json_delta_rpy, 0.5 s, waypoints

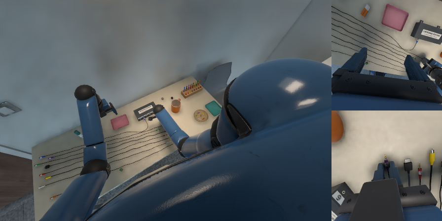R 458 -298 22, -7 -20 -98, -95 30 0, 17. L 579 31 287, 4 -4 -100, 0 -100 4, 94. Base. Camera 87 -39 940, 44 -30 -85, -57 -82 0

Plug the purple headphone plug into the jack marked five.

{"right": {"position": {"x": -0.2, "y": 0.5, "z": -9.7}, "rotation": {"roll": 0.1, "pitch": -0.2, "yaw": 0.0}, "grip": 0.00}, "left": {"position": {"x": -0.2, "y": 0.0, "z": 0.1}}, "base": {"forward": -0.1, "left": 0.0, "turn_left": 0.0}}
